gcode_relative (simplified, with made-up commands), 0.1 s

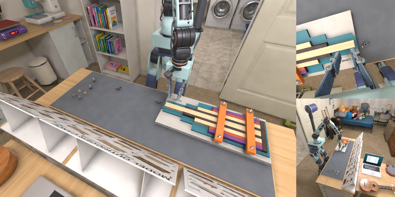R 427 165 118, 0 0 -100, 2 -100 0, 32. Base. Camera 949 273 610, -64 -31 -71, -42 91 -1

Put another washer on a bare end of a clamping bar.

G91 G1 X6.3 Y-24.2 Z0.1
